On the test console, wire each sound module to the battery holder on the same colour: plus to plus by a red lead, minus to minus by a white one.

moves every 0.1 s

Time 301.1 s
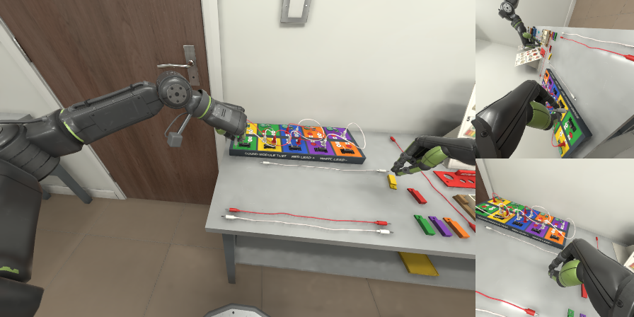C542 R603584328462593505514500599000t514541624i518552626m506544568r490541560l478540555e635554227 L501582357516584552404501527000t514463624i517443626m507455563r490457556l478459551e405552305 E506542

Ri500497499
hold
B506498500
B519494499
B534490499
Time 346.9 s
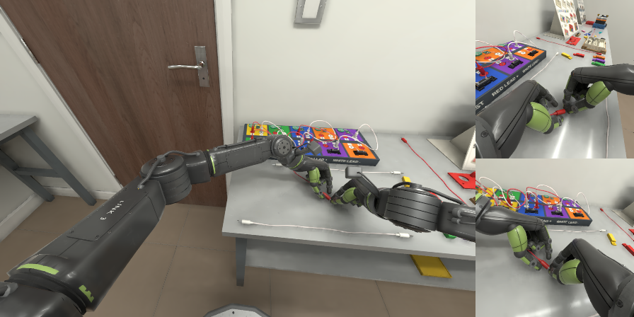C542 R572614325466591523556500583000t515544624i517553625m506543568r490541561l479540555e632552246 L570616331535577446419497442009t515469624i515435626m507456574r490459566l478461560e462575312 E506542

Rt500504499i500496499 L498500500i500506500
Lt500502500
Li501506500
Li501507499
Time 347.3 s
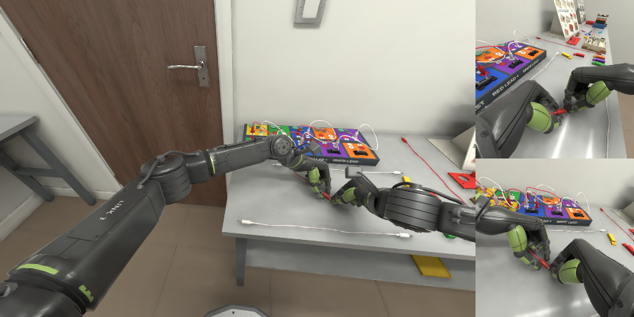C542 R572614325466591523556500583000t515545624i516554626m506543568r490541561l479540555e632552246 L569616331535577446419497442006t515470624i516442626m507456574r490459566l478461560e462575312 E506542

Li501507499
Li501506499
Lt500499500i500502500
Lt500494499i500504498r500500499l501500499
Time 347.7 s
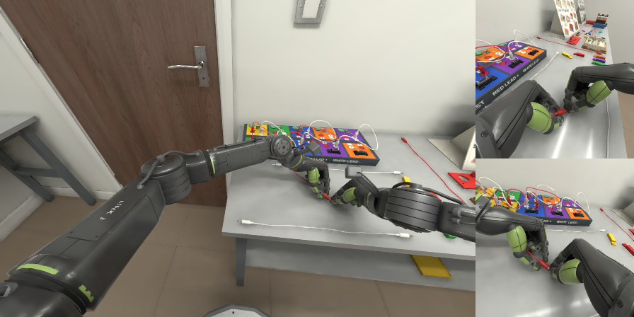C542 R572614325466591523556500583000t515545624i516554626m506543568r490541561l479540555e632552246 L569616331535577446419496442005t515471624i516446626m507456574r490459566l478461560e462575312 E506542

Lt500490498i501508497m500500497r500500497l501500497
Lt501488497i502510496
Lt500492498i501507498m500500497r500500497l501500497
Lt500495499i501505499m500500497r500500497l501500497
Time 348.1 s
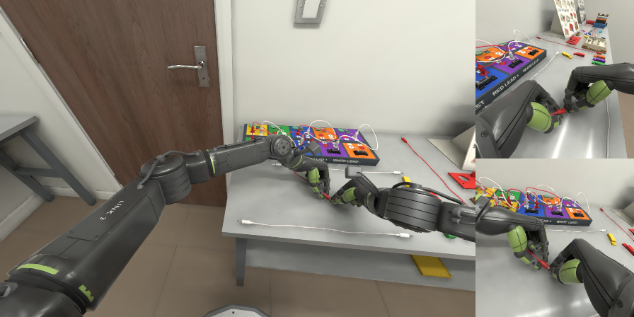C542 R572614325466591523556500583000t515545624i516553626m506543568r490541561l479540555e632552246 L569617331535577446419496442002t515469624i516447625m507456570r490460563l479461556e462575312 E506542

Li501506498m500500497r500500497
Lm500500497r500500497l500499498
Lm500500497r500499498
hold
hold
